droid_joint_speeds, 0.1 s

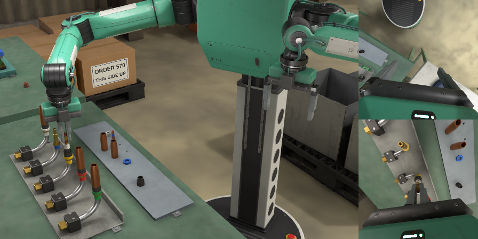R joints 73 51 -78 88 -101 88 162, 639 -349 165, 0 0 -100, -81 59 0, 9. L joints 90 65 -76 130 99 -100 66, 426 282 331, 0 0 -100, 0 100 0, 110. Torso joints 738. Base. Camera 1501 606 884, -75 -47 -47, -52 85 -1

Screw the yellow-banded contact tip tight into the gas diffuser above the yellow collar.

[0.01, 0.03, -0.03, 0.03, 0.01, -0.06, -1.37, 0.83, 0.00, 0.00, 0.00, 0.00, 0.00, 0.00, 0.00, 0.00, 0.000, 0.000, 0.000, 0.00]
